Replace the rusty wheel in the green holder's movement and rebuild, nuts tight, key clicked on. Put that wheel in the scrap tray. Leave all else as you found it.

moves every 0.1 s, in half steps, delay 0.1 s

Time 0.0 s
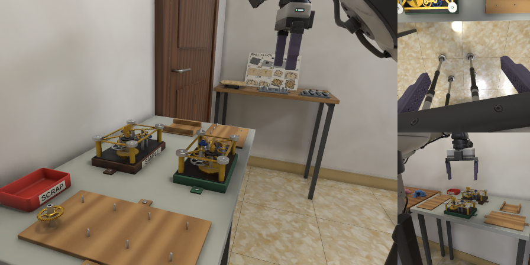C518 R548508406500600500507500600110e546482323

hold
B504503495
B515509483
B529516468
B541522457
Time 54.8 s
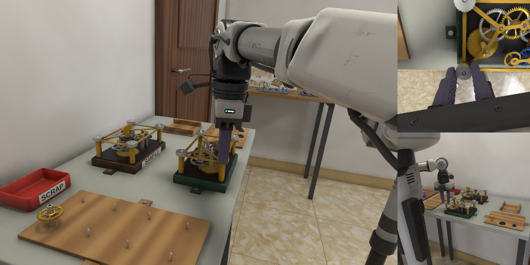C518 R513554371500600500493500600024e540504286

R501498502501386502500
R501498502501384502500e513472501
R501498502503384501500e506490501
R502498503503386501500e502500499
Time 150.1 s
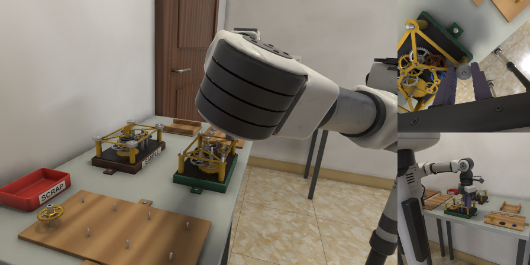C518 R523554407500600500569500573024e510508319

R502500499500386500500
R501500502500386500500e521444495
R501500502500386500500e513464498
R501500502502386499500e506486498
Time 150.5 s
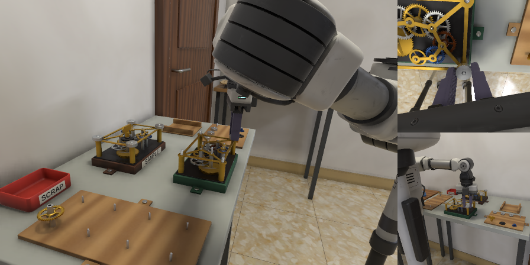C518 R523554407500600500491500600024e514497317

R501500502502388499500e502500499
R501500502502388499500e503496498
R501500502501386502500e497508499
R501500502501386502500e498504501
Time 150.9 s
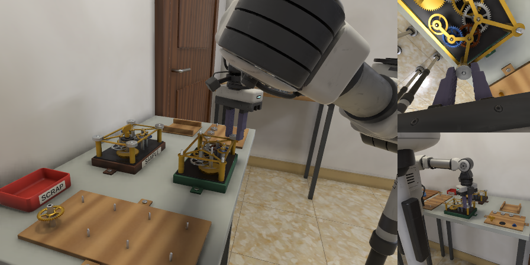C518 R523554406500600500420500559024e515495317

R499500503502386499500e497506499
R499500503502386499500e502496499
R499500503501386502500e498502501
R499500503501386502500e497506499
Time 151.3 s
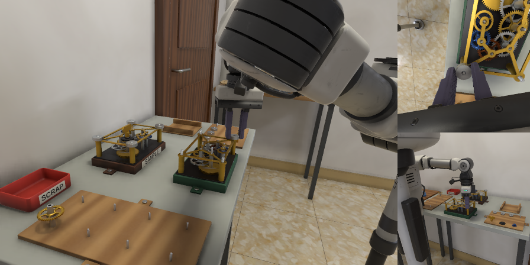C518 R523554406500600499402500479024e515495317

R499500503501386502500e498502501
R499500503503386501500e502498499
R499500503503386501500e503496498
R499500503500386500500e496506498
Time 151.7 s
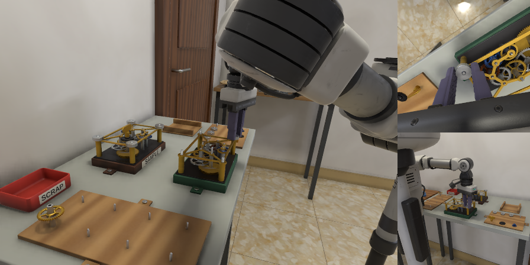C518 R524554407500600500451500413024e515495317

R498500501500386500500e498502501
R498500501500386500500e496508498
R498500501501386502500e503494501
R498500501501386502500e500500500
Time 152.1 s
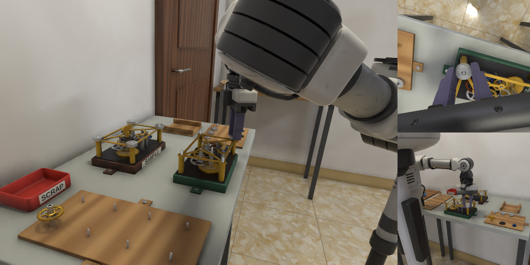C518 R524554407500600500533500405024e515496317

R498500501500394500510e503492501
R498500501500434500507
R498500501501474502500
R500500500
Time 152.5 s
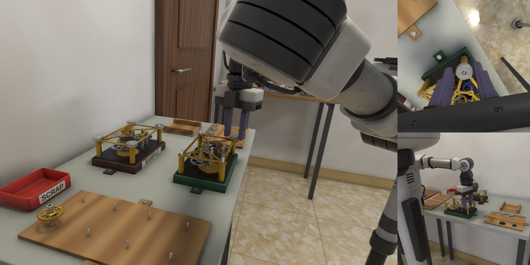C518 R523554407500600500581500441032e515494317

R500500500500508500500
R500500500500550500500
R500500500500594500500e479550502
R500500500500614500500
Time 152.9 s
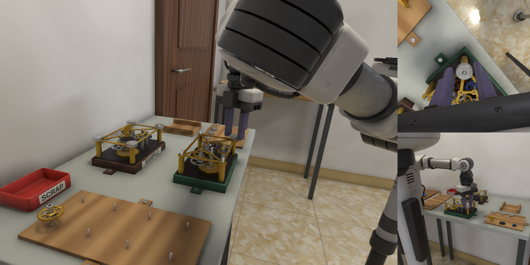C518 R523554407500600500565500424031e515495317

R500500500500616500500
R500500500498616501500
R500500500498618501500
R500500500500618500500e493522504
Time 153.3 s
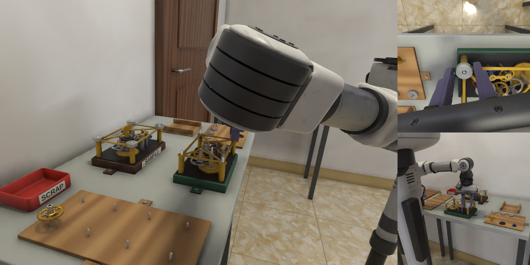C518 R523554407500600500484500401031e511506318

R500500500500618500500
R502500499500618500500e499504503
R501500502500618500500e499500503
R500500500500616500500e503492501
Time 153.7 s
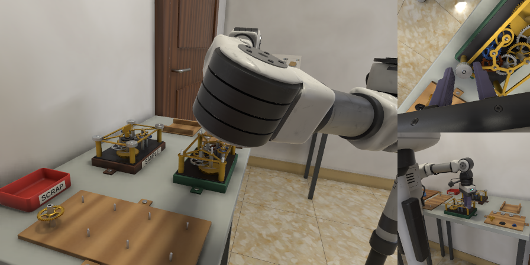C518 R523554407500600500414500449031e509510319

R500500500500616500500e500502500
R499500498498618501500e502494499
R500500500498618501500e498500501
R500500500500616500500e502496499
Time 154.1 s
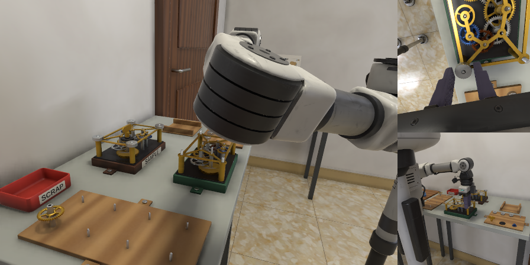C518 R523554407500600500406500533031e509510319

R500500500500618500500e500502500
R500500500500618500500e500502500
R501500502500618500500e500500500
R500500500498616501500e498502501
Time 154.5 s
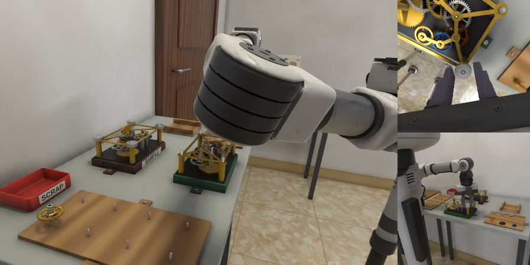C518 R523554407500600500465500594031e509510319

R500500500498616501500e498500501
R500500500500618500500e501498502
R500500500500618500500e502498499
R500500500500618500500e501498502
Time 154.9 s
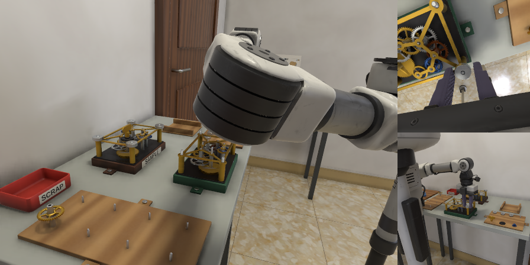C518 R523554407500600500549500587031e509510319

R500500500498610501489e500496500
R500500500498568501500
R500500500500526500500
hold
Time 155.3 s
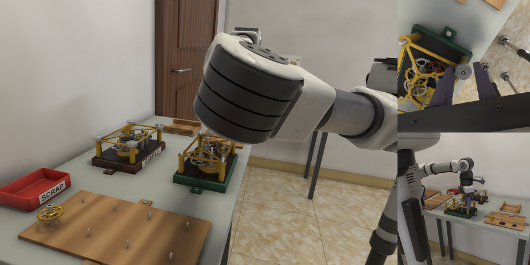C518 R523554407500600500591500542025e509510319

hold
hold
R500500500500490500495
R500500500500450500500e508472494
R500500500500408500500
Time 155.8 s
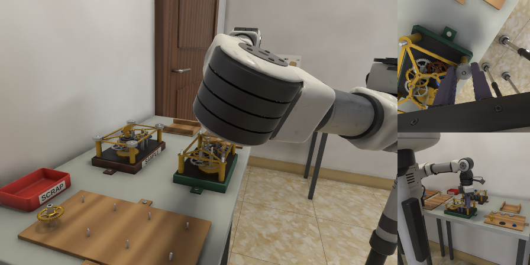C518 R523554407500600500590500543024e509510319

R500500500500388500500
R500500500502384499500
R500500500502382499500e524446496
R501500502500382500500e511472495
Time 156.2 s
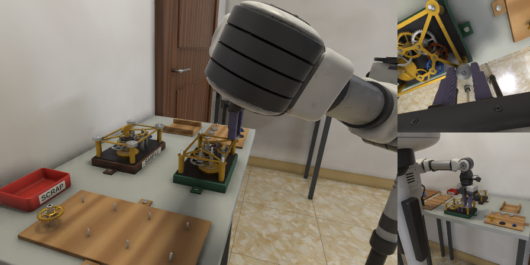C518 R523554407500600500536500593024e513500317

R501500502500382500500e506484498
R501500502502384499500e502498499
R501500502503384501500e502500499
R501500502503382501500e498508501
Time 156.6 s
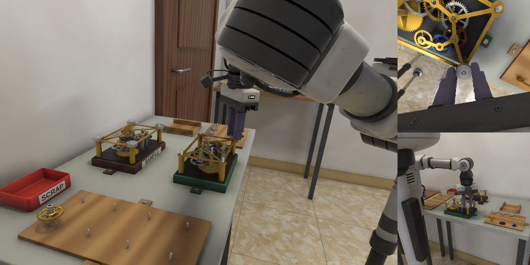C518 R523554406500600499451500587024e515495317

R501500502502382499500e498506501
R501500502502382499500e500502500
R499500503500382500500e497504502
R499500503500384500500e500498500
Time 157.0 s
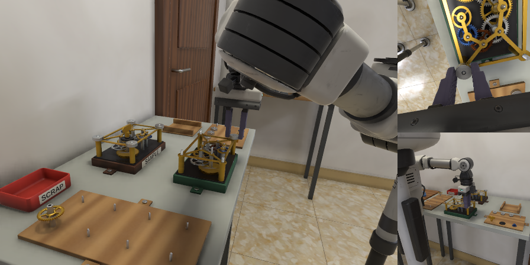C518 R523554406500600500402500519024e515495317

R499500503501384502500e497506499
R499500503501382502500e499504498
R499500503501382502500e498504497
R499500503501382502500e502496499
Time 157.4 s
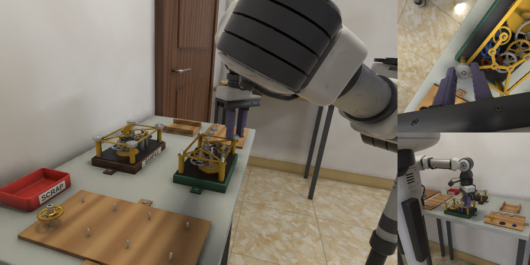C518 R524554406500600499422500437024e515495317

R499500503501382502500e500498500
R498500501501382502500e499504498
R498500501502384499500e502498499
R498500501502384499500e498506501
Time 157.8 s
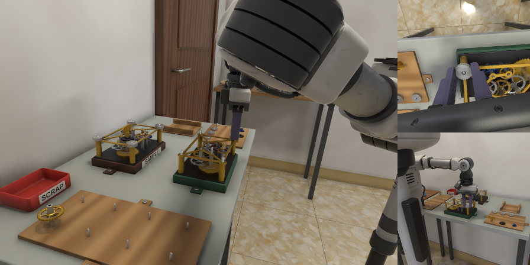C518 R524554407500600500499500400024e515495317

R498500501501382502500e503494501
R498500501501390502510
R498500501500430500507
R498500501500474500500
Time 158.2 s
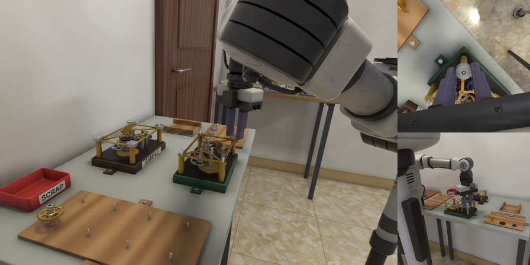C518 R524554407500600500574500433024e516492317

hold
hold
hold
hold
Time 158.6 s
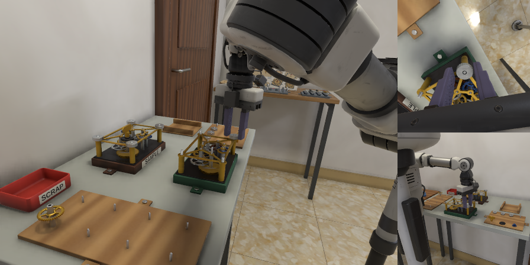C518 R523554407500600500581500442031e517490317

hold
hold
R500500500500548500500
R500500500500596500500e478550500
R500500500500614500500
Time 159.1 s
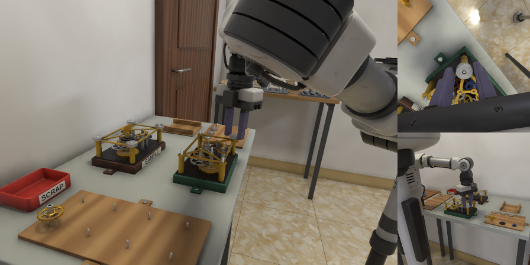C518 R523554407500600500565500424031e516492317

R500500500500614500500
R500500500498614501500e478550507
R500500500498616501500
R500502500500616500500
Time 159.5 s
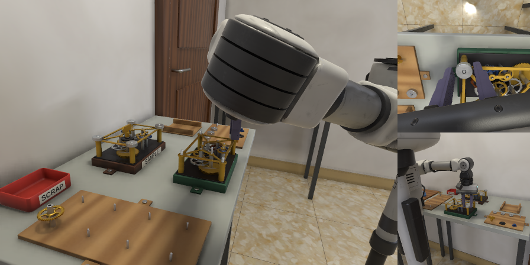C518 R523554407500600500486500401031e511504318

R500502500500614500500e494520502
R500500500500614500500e497510502
R502500499500616500500e503494501
R501500502500616500500e500500500
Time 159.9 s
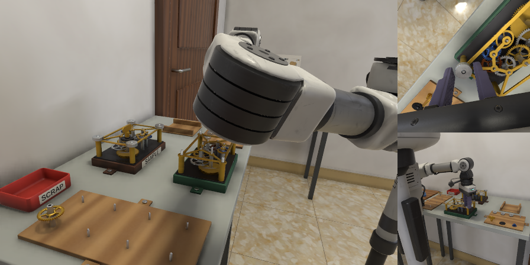C518 R523554407500600500416500446031e509510319

R500500500500614500500e503492501
R500500500500614500500
R500500500500616500500e500500500
R500500500500616500500e500500500
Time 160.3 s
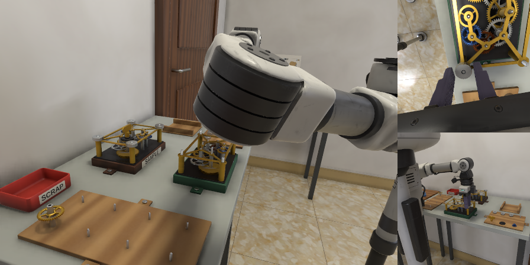C518 R523554407500600500404500528031e509510319

R500500500498614501500e501494497
R500500500500616500500e500500500
R500500500500616500500e502496499
R500500500500614500500e500500500
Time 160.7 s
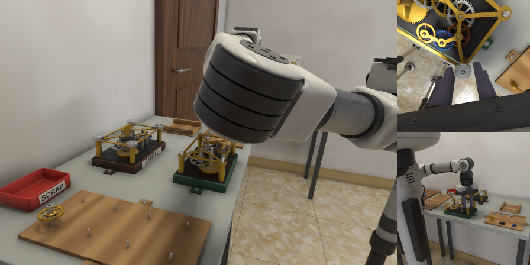C518 R523554407500600500458500591031e509509319

R500500500498614501500e497508502
R500500500500616500500e500502500
R500500500500616500500e500502500
R500500500500616500500e502494499
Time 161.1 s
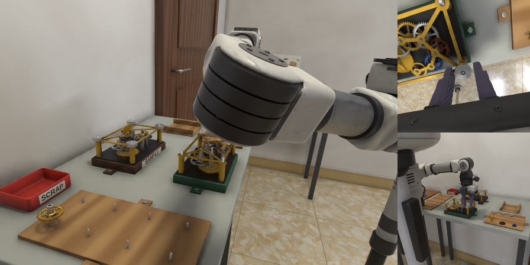C518 R523554407500600500541500591031e509510319

R500500500498616501500
R500500500498614501500
R500500500500606500489
R500500500500568500500
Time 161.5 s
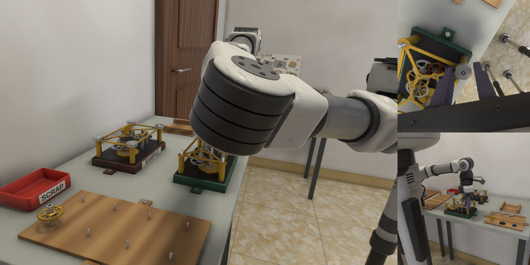C518 R524554407500600500596500529031e508513320

R500500500500526500500
hold
hold
hold
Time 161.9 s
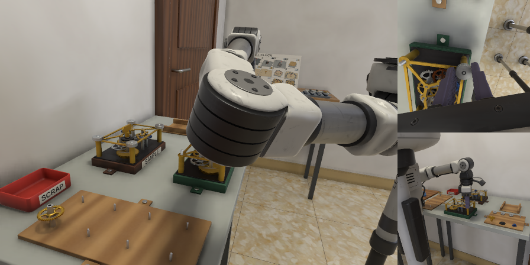C518 R523554407500600500600500509024e507517321

hold
R500500500500500500495
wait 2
R500500500500452500500
R500500500500404500500
R500500500500386500500e515446487
R500500500500386500500
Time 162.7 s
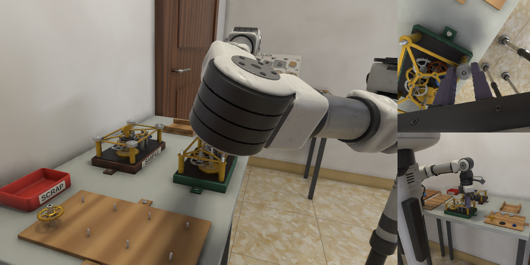C518 R523554407500600500586500552024e508513320

R500500500500384500500
R502500499500384500500
R503500501500386500500
R501500502502386499500
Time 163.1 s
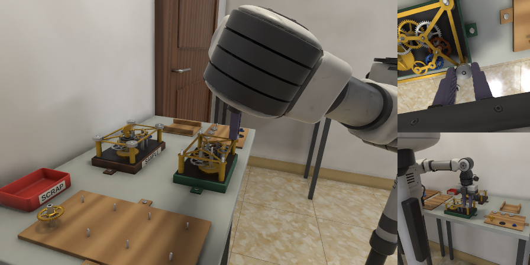C518 R523554407500600500517500599024e512502318

R501500502502384499500e512472497
R501500502500384500500e506484498
R501500502500386500500e498502501
R501500502503386501500e501504497
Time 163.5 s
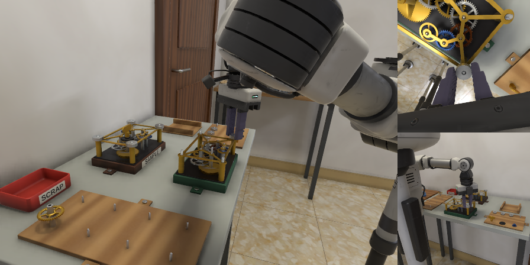C518 R523554406500600499437501578024e515495317

R501500502503384501500e499506498
R501500502500384500500e501496502
R499500503500386500500e499498503
R499500503501386502500e497506499
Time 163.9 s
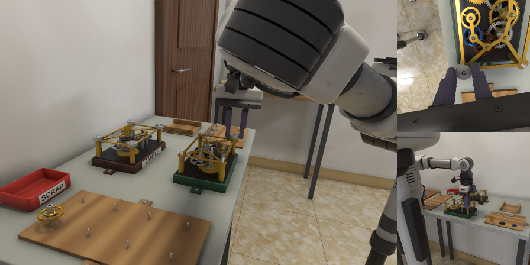C518 R523554406500600499400500503024e515495317

R499500503503384501500e500502500
R499500503503384501500e499506498
R499500503501384502500e500500500
R499500503500386500500e497506502
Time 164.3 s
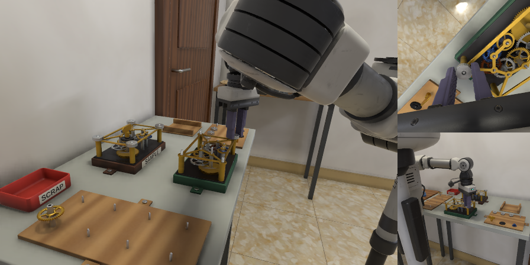C518 R524554406500600500432500427024e515495317

R498500501500386500500e501496502
R498498501501384502500e500500500
R498498501501384502500e500502500
R498498501500384500500e500498500
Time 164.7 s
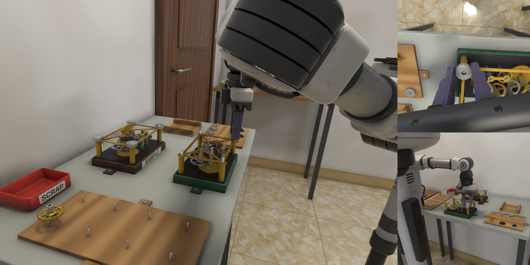C518 R524553407500600500511500401024e515495317

R498498501500384500500e507482500
R498498501500392500500e503494501
R500498500501432502500
hold
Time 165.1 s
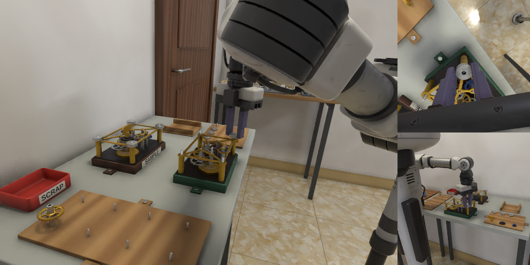C518 R523553407500600500579500438024e516494317

hold
R500500500
hold
R500496500
R500490500
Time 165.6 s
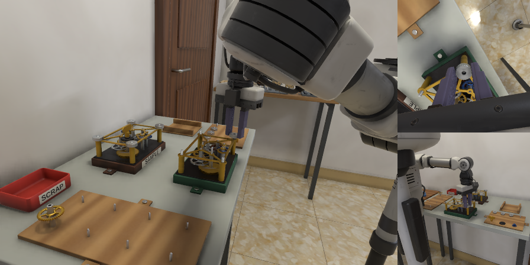C518 R523553407500600500581500442024e516493317

R500484500e498500501
R499480503500502500500
R498480518500514500500
R497482538499530498500
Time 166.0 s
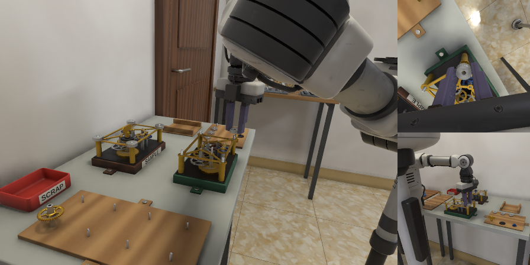C518 R523549407500600500580500440024e516493317

R494488567499558498500
R492494585500582500500
R494498591501598502500e454534596
R493500587501604502500e460540595
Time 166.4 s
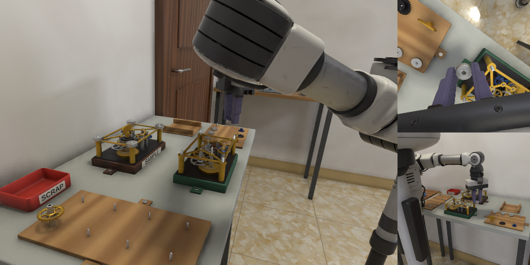C518 R522547422500600500543499410024e508495331

R493504582501606502500e470538591
R493504579501606502500e478534585
R495506578500606500500
R494506577500606500500
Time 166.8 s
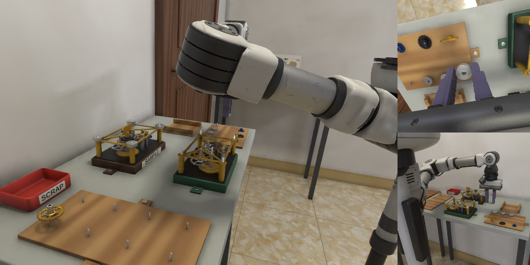C518 R521548440500600500466500406024e502503351

R495508578500608500500e501500572
R493510579501608502500e506494573
R492510585501608502500
R494514591500606500500
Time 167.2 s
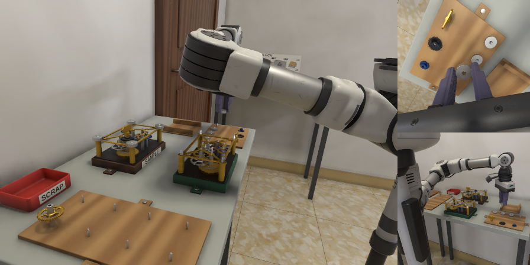C518 R520550457500600499409500459024e501505368

R494520591500594500500
R492524585501576502500
R494524562503544501500
R497520538503516501500
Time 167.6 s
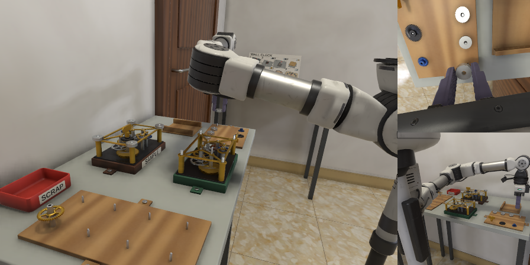C518 R518554476500600499402500521024e504509387

R498512516
R501504504500500500500
hold
hold
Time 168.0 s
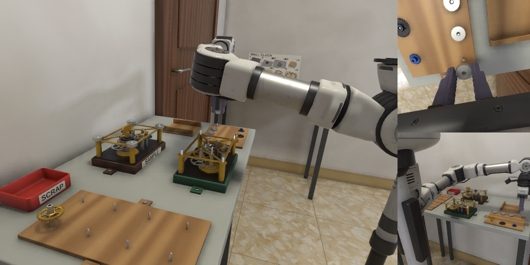C518 R518556479500600500403500524024e505511391

hold
R500510500
R500522500
R500534500
R499538498
